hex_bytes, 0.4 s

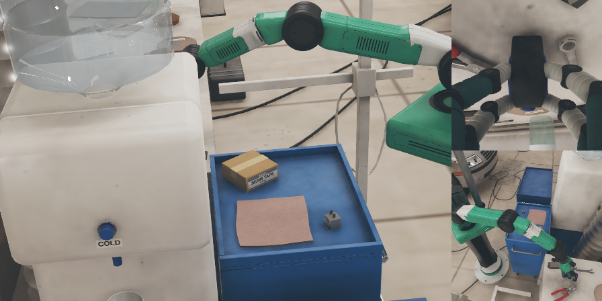R -263 953 1844, -52 84 15, -27 1 -96, 26, tips 18 -20 147, 18 22 147, -18 22 147, -18 -20 146. Camera 970, -3 49 87, 100 6 0

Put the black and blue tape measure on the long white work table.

8487F986D800800800E9C800800800800800800800800800800800800
